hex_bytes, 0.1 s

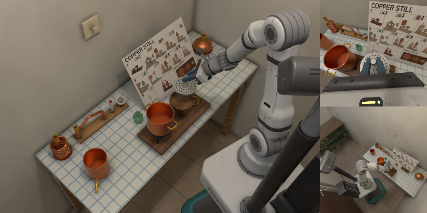R 113 1008 911, -67 71 23, 33 1 95, 17. Base. Camera 1258, 0 80 60, 100 0 0

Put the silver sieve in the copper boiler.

88C6FA808871806786E6A800800800
